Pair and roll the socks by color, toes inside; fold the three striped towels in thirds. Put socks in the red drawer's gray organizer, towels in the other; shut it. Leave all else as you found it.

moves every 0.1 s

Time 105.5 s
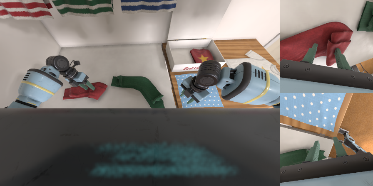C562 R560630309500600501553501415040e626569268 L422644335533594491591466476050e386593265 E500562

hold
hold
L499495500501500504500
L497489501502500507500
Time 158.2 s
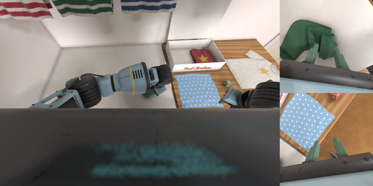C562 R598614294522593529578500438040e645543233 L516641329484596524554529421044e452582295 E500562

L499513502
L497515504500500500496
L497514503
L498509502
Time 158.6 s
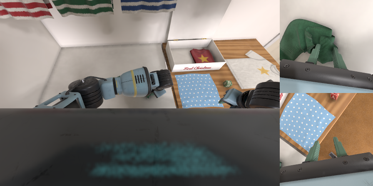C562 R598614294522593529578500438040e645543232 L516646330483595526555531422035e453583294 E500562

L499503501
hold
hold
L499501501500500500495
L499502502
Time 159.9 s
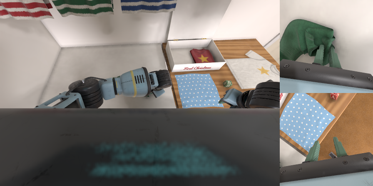C562 R598614294522593529578500438040e645543233 L515648331483595525554531422012e453584294 E500562

hold
L500501500500500500497
hold
L501501500500500500497
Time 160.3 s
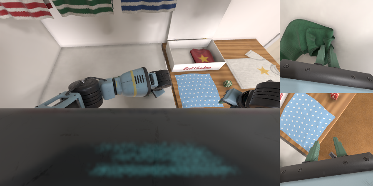C562 R598614294522593529578501438040e645543233 L515648332483595526555531422009e452584294 E500562

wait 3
L500501499499500500497
L500501499499500500505
L500501500500500500505
hold
hold
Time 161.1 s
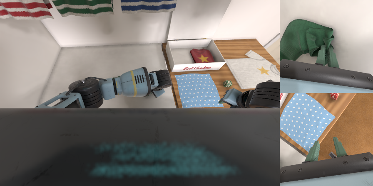C562 R598614294522593529578500438040e645543233 L515648332482595526555531422008e453584294 E500562

L503497496496501497500
L505492493493502495500
L506490491492503494500
L506489492492503494500
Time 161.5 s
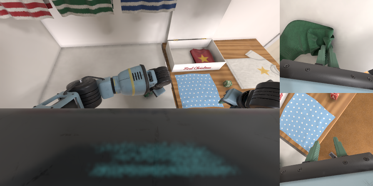C562 R598614294522593529578501438040e645543232 L516646329489598518554522419008e451584294 E500562

L504490494491501493500
L501490498489500491500
L501490499488500489500
L501489499488500489500e488498503
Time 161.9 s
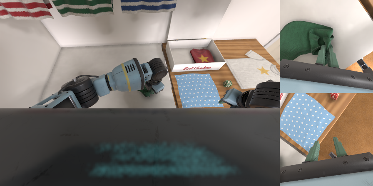C562 R598614294522593529578501438040e645543232 L517641328501600503555502416008e446584295 E500562

L501489498488500489500
L501489499489500489500
L500493500489499490500
L499496501489499490500
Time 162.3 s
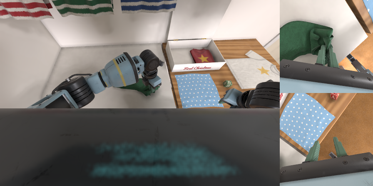C562 R598614294522593529578501438040e645543232 L518637327517598486553479418008e443583296 E500562

L499498501489499489500
L499498501489499489500
L498497501489498489500
L498497502489498489500
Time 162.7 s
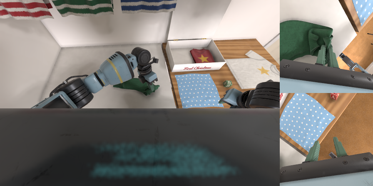C562 R598614294522593529578501438040e645543232 L517635328532590471550458424008e440585294 E500562

L499497502489499489500
L499496502489499490500
L499496501490498490500
L499496501490498490505
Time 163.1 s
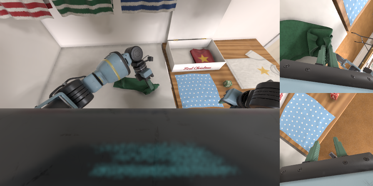C562 R598614294522593529578501438040e645543232 L517634329546578458543439434007e441586294 E500562

L499498501494499494500
L500499501498500498500
hold
hold
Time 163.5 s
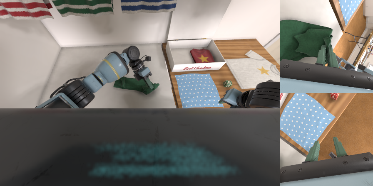C562 R598614294522593529578501438040e645543232 L516633329551573454540433438007e441586294 E500562

hold
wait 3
L498498501495498498500
L497496502490495495500
L497495502489494494500
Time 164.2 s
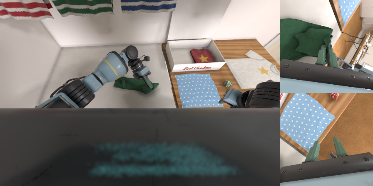C562 R598614294522593529578501438040e645543233 L516632329553570452540429442007e442586294 E500562

L497495501489494495500
L496495502489495495500
L497495502489495495500
L497494503489494495500
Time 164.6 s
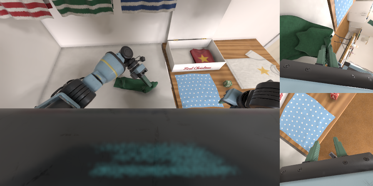C562 R598614294522593529578501438040e645543232 L514630330563555446538417460007e443586294 E500562

L496495503489494495500
hold
L500499500498499499500
hold
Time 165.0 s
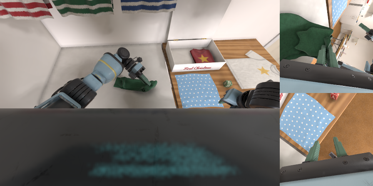C562 R598614294522593529578500438040e645543232 L513629331569547444536412470007e444586294 E500562

hold
hold
L497504501500499501500
L495509503501497501500
L494511503501496502500
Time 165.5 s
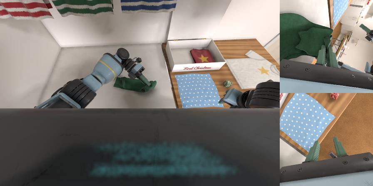C562 R598614294522593529578501438040e645543232 L512630332569548446537412470007e443586293 E500562

L494510503502496502500
L494509503502496503500
L494508504502496503500
L493507504502496504500
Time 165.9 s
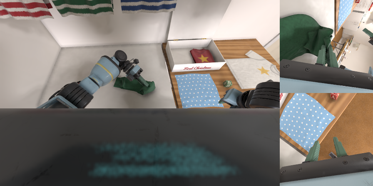C562 R598614294522593529578501438040e645543232 L510634333570552451542414470007e439589292 E500562

L493507504503496504500
L493507504503496504500
L492507504503496504500
L491508505503496505500
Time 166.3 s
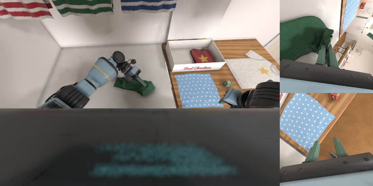C562 R598614294522593529578501438040e645543232 L507637335570558458549419469007e435591290 E500562

L489509506503496506500e487500499
L488509506503495507505
L488508506504495508500
L490509505504496508500
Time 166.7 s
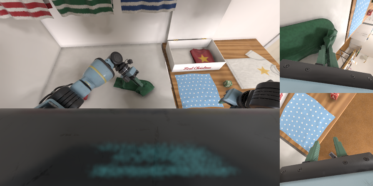C562 R598614294522593529578500438040e645543232 L502641337566567466559426469007e429592290 E500562

L492509504504498508500
L495505502
L498501501501499502500
hold
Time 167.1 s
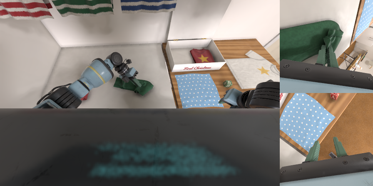C562 R598614294522593529578501438040e645543232 L500643338562573470565431468007e427592289 E500562

L500501500500500500500
hold
hold
hold
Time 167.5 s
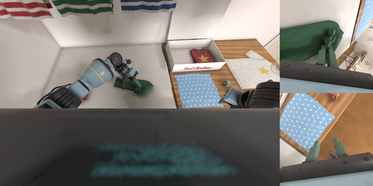C562 R598614294522593529578500438040e645543232 L500643338562573470565431468007e427592289 E500562

L503497499500500500540
L506494498500500500540
L507493497500500500540
L506494497500500500528
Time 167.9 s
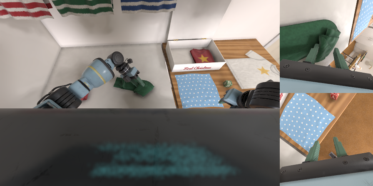C562 R598614294522593529578501438040e645543232 L502641337562573470565431468050e428592289 E500562

L506494497
L505494497
L504496498
hold
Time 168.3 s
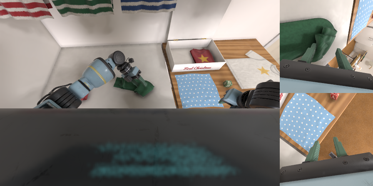C562 R598614294522593529578501438040e645543232 L504639336562573470565431468056e428592289 E500562

hold
hold
L492498504501500501500
L485497507501500503500
L481497509501500503500
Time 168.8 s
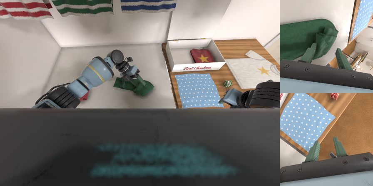C562 R598614294522593529578501438040e645543232 L501639338561574471566433467056e426591290 E500562

L483497508502500504500
L489493506505500509500
L495489503507500514500
L498486501508500516500
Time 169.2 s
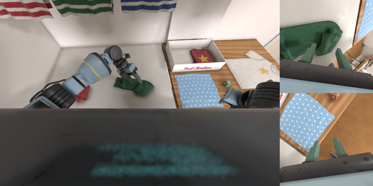C562 R598614294522593529578500438040e645543232 L496636340550583476574444463056e423588291 E500562

L499487501508500517500
L502493499507499515500
L505499498506499513500
L507503497505499513500
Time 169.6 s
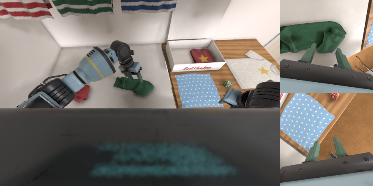C562 R598614294522593529578500438040e645543232 L496633340533593485584464459056e424584294 E500562

L508502497505498513500
L507502496505498513500
L507501497506498513500e514492506
L507501497506498513500
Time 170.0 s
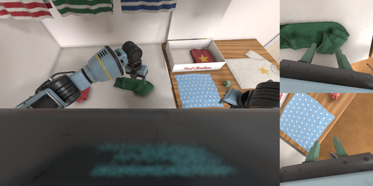C562 R598614294522593529578500438040e645543232 L499634339512599495591487460056e431582297 E500562

L506501497505499512500
L503501498503499507500
hold
hold
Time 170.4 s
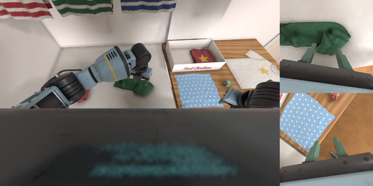C562 R598614294522593529578501438040e645543233 L501634338501600500592499461056e435580298 E500562

hold
L502503498500502501495
L503505496501504502500
L503506495501505502495
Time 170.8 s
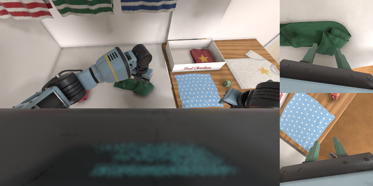C562 R598614294522593529578500438040e645543232 L501635337499600501591501458051e436581298 E500562

L503505495501505502495
L503505496501505502495
L503505496501505502495
L502506496501504502495
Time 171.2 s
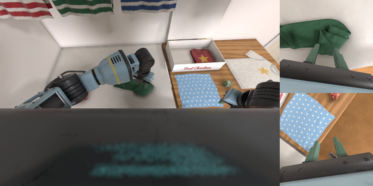C562 R598614294522593529578500438040e645543232 L503637335497600502588504452041e437581297 E500562

L502505495501504502495
L503505495501505502495
L503505496501505502495
L503506496501505502495
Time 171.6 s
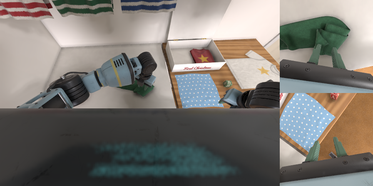C562 R598614294522593529578500438040e645543232 L504640333494600504584508446031e438582297 E500562

L502505496501504502495
L501503497501503501495
L501501499501501501495
L500500501500500500495
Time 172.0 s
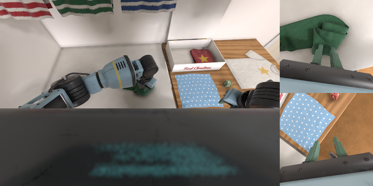C562 R598614294522593529578501438040e645543232 L504641332492600506581510442021e439582297 E500562

L500499501500500500495
L499500500500500500495
L500502500500500500495
L500506500500500500495
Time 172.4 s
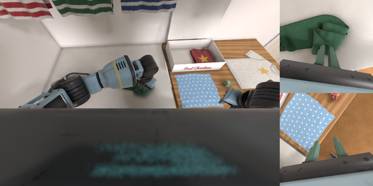C562 R598614294522593529578500438040e645543232 L504641332492600506581510443011e439582297 E500562

L500508500500500500497
L500510500500500500497
L500510500
L499510500500500500497
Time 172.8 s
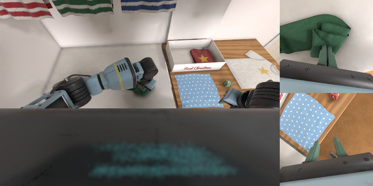C562 R598614294522593529578500438040e645543232 L504645332492600506581510443002e440584296 E500562

L499508500
hold
L500502500
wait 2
L497501502500500500536
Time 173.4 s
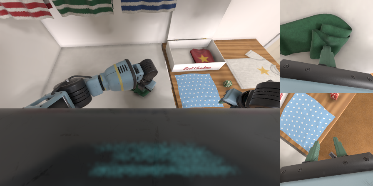C562 R598614294522593529578500438040e645543233 L504647332492600506581510443000e440584295 E500562

L495501503
L493501504
L494501504
L495501504
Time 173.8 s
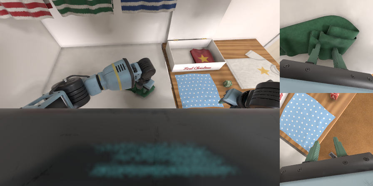C562 R598614294522593529578500438040e645543233 L502647334492599506581510443035e439584295 E500562

L495501503
L495501503
hold
hold
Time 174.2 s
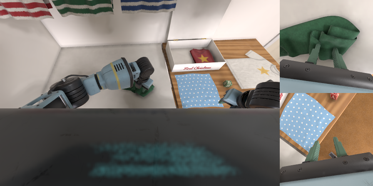C562 R598614294522593529578501438040e645543233 L501647335493600506581509442036e438584296 E500562

hold
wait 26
L496502502499500498540
L494502504497500496500
L492503505496499496500
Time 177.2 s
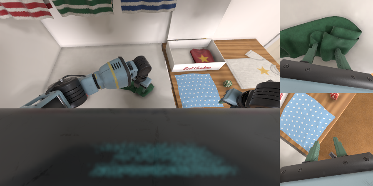C562 R598614294522593529578501438040e645543233 L499647336496600504582506442051e436584296 E500562

L493503504496500495500
L494502504497500495500
L494502504497500496500
L495502503498500497500
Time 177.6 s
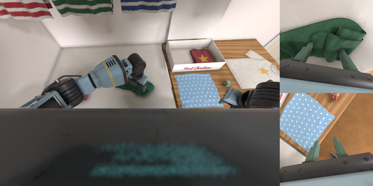C562 R598614294522593529578501438040e645543233 L497647338503600498582496442076e433585295 E500562

hold
hold
hold
L499494500501500503500
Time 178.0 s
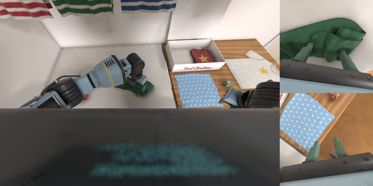C562 R598614294522593529578501438040e645543233 L497647338504600498582495442076e432585295 E500562

L499489500502500504500e500492505
L501491500
L500497500
hold
hold
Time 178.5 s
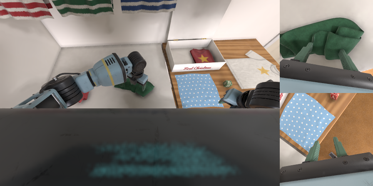C562 R598614294522593529578501438040e645543233 L496644338501600500582499442076e432583296 E500562

L502500499500500500495
L504500498
L505500497500500500495
L505500496
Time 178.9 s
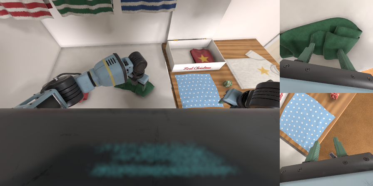C562 R598614294522593529578501438040e645543233 L498644337501600500582499442066e433583296 E500562

L505500496500500500495
L504500497
L503500498500500500495
hold
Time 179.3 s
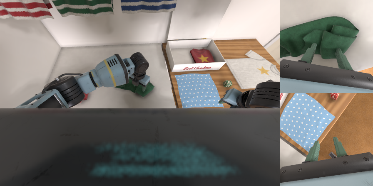C562 R598614294522593529578501438040e645543233 L499644336501600500582499442056e433583296 E500562

L500500500500500500495
hold
L500500501500500500495
L500502500
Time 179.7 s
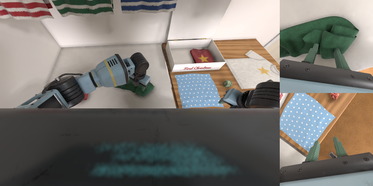C562 R598614294522593529578501438040e645543233 L499644336501600500582500442046e434583296 E500562

L500504500500500500495
L500507500
L500507500500500500495
L500506500
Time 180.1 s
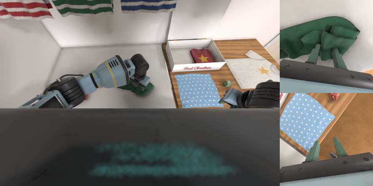C562 R598614294522593529578501438040e645543233 L499646336501600500582499442036e434584296 E500562

L499503500500500500497
hold
hold
hold
